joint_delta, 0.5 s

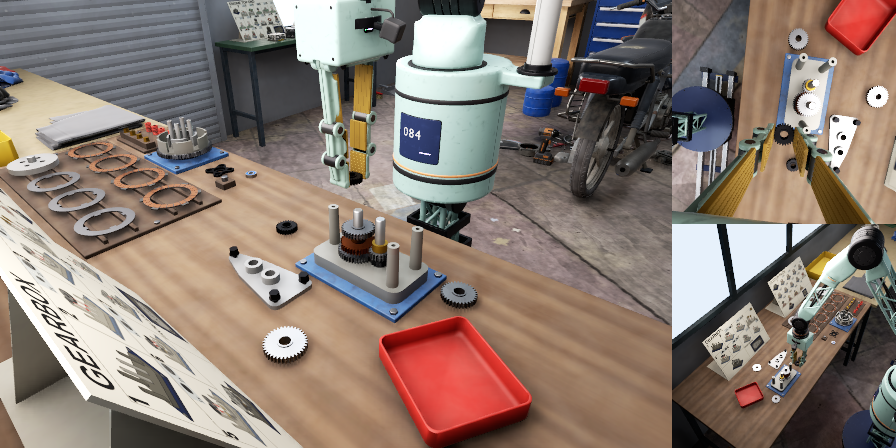R joints -18 31 127 2 21 -75, 597 186 964, 1 2 -100, 100 1 1, 34. Torso joints 159. Base. Camera 1080 636 1245, -61 -61 -50, -69 72 -3

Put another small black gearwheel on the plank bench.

R544570560478377477466 B500500500
